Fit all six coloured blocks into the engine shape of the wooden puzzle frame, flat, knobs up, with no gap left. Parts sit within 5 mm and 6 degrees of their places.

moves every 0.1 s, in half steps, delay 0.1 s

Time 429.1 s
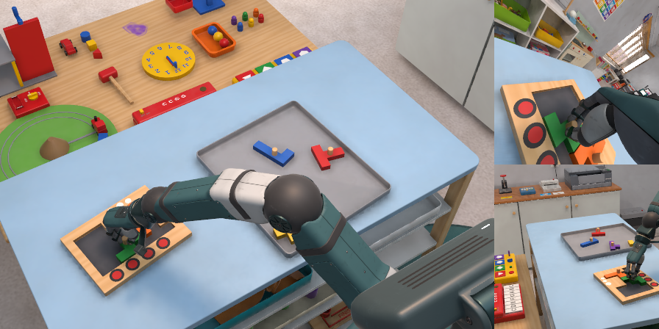C550 R432807454501600509409497541007t516535624i524558625m507556625e528706410

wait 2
Rt501507498i499495499m500498499
Rt500502500i500498500m500499500
Rt500499500i500501500m500501500
Rt500497500i500503500m500503500
Rt500495500i500505500m500505500
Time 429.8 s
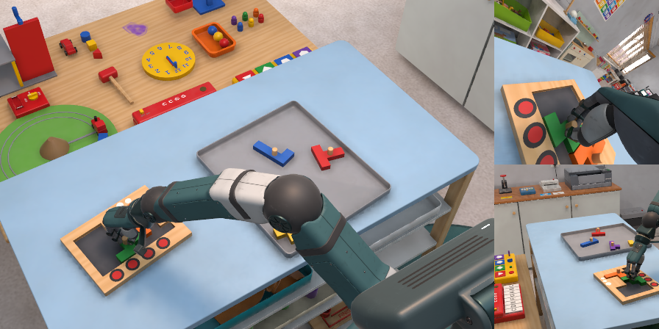C550 R432807454501600509409497541008t515534624i524558626m507557625e528706410

Rt500493500i500507500m500510500
Rt500496500m500507500
Ri500503500
hold
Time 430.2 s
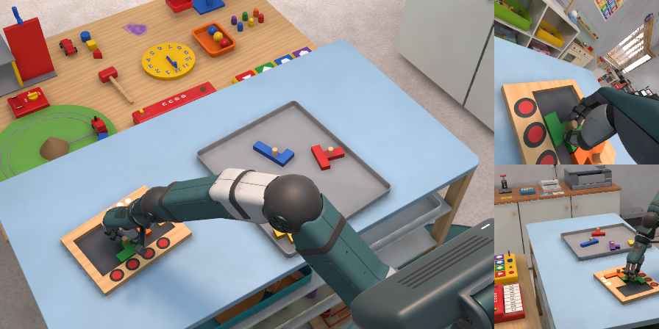C550 R432807454501600509409497541022t515528624i524565626m507565625e528706410

hold
hold
R520478531t500489500i500511499m500511500
R523454531496498502500t500477500i500523499m500523500
R542446535493502499500t500467500i500532500m500529501
